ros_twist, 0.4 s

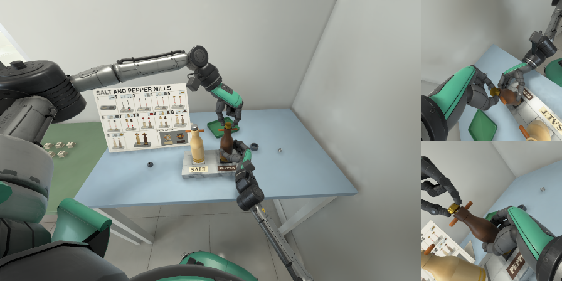R 499 118 112, 49 86 -14, 87 -49 0, 47, tips 15 13 124, 20 75 125, 4 76 125, -12 75 121, -28 90 109. L 501 125 225, -1 1 -100, -18 98 1, 9, tips 14 -29 124, 16 -63 125, 7 -43 64, -10 -41 58, -21 -41 52. Base. Head 21 40. Camera 113 31 529, 66 28 -70, 36 -93 -3

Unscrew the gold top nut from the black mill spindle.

right_twist: {linear: {x: 0.000, y: 0.000, z: 0.000}, angular: {x: 0.00, y: 0.00, z: 0.00}}
right_gripper: {position: 0.032}
right_thumb: {thumb_x: 0.000, thumb_y: 0.000, thumb_z: 0.000}
right_index: {index_x: 0.000, index_y: 0.000, index_z: 0.000}
right_middle: {middle_x: 0.000, middle_y: 0.000, middle_z: 0.000}
right_ring: {ring_x: 0.000, ring_y: 0.000, ring_z: 0.000}
right_little: {little_x: 0.000, little_y: 0.000, little_z: 0.000}
left_twist: {linear: {x: 0.001, y: 0.000, z: 0.000}, angular: {x: -0.02, y: 0.00, z: 1.68}}
left_gripper: {position: 0.000}
left_thumb: {thumb_x: 0.002, thumb_y: 0.000, thumb_z: -0.002}
left_index: {index_x: 0.000, index_y: 0.000, index_z: 0.000}
left_middle: {middle_x: 0.000, middle_y: -0.003, middle_z: -0.001}
left_ring: {ring_x: -0.002, ring_y: -0.002, ring_z: -0.002}
left_little: {little_x: -0.001, little_y: -0.002, little_z: -0.002}
cmd_vel: {linear: {x: 0.000, y: 0.000}, angular: {z: 0.000}}
head: {pan: 0.00, tilt: 0.00}
